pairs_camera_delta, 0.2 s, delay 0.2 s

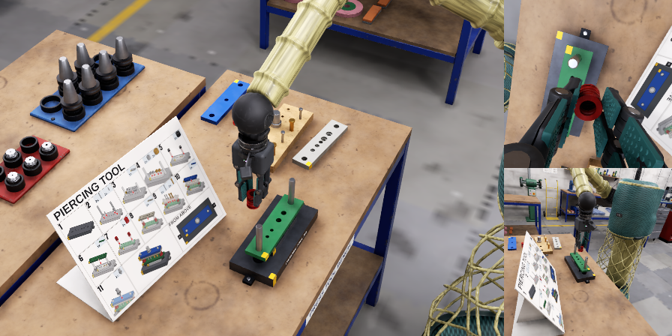R 3 54 1647, 1 73 69, -88 -33 35, 26. Base. Camera 1387, 0 -73 -68

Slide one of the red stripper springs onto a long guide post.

position x=+13 y=+42 z=-17 rotation rx=-0.3 ry=+0.0 rz=+0.0 grip=-9 | base forward=+0 left=+0 turn_left=+0.0
